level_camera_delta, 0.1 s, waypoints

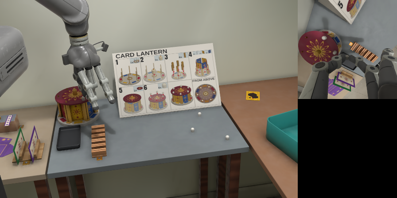R -243 545 1120, 0 100 0, 60 0 -80, 6, tips 0 -16 176, 30 109 169, 0 13 178, -30 107 170. Camera 688, -3 46 89, 100 6 0

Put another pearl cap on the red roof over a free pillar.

R431501524501504501494t500505498i500504497m500495498r500498501
